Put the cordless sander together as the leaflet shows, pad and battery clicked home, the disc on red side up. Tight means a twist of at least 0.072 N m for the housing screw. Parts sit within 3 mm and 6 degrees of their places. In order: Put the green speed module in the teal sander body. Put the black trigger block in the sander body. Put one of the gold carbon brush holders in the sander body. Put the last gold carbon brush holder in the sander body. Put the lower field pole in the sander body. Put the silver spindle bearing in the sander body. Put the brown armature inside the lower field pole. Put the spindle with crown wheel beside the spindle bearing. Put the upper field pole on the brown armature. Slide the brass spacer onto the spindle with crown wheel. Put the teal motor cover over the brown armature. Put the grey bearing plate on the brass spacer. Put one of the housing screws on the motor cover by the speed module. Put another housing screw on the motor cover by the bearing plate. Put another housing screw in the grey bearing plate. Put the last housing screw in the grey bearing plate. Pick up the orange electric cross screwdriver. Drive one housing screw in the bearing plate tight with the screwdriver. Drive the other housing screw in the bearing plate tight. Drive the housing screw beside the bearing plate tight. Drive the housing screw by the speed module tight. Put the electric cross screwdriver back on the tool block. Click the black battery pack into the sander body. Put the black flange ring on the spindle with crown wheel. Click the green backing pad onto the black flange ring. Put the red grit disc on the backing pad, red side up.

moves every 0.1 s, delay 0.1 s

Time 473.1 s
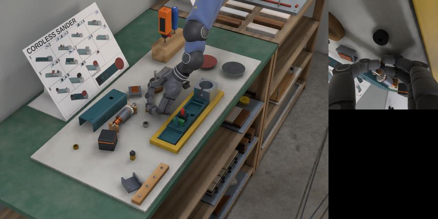C539 R486778600442581501533524409004t500482659i515506658m485511660e571641685

Rt500496500i500505500m500504500
Rt500495500i500511501m500507500
Rt500499500i500510501
Rt500501499i500508501
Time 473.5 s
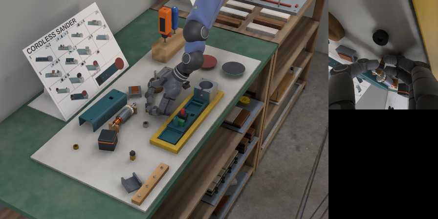C539 R486778600442582501533524409013t500478659i515511659m485516660e571641685

hold
hold
hold
hold
R502495499
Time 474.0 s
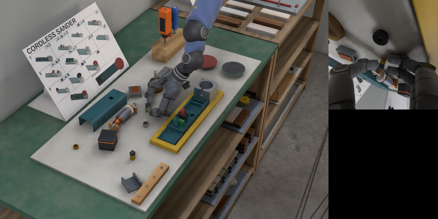C539 R486778600442581501533524409018t500478658i515519660m485520660e571641685

R505491499
R508484499
R510480499
R511478499e507488508
